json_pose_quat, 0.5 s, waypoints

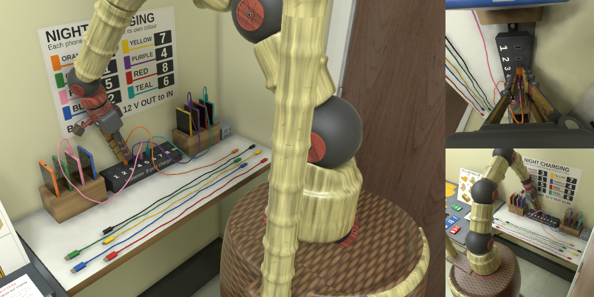R 668 25 89, 5 -33 -94, 100 0 5, 14. Base. Camera -239 533 695, 60 -62 -51, -72 -70 0
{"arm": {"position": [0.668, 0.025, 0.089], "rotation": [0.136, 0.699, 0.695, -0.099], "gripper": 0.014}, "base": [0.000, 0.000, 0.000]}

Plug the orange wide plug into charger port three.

{"arm": {"position": [0.668, 0.025, 0.078], "rotation": [0.135, 0.699, 0.695, -0.101], "gripper": 0.008}}
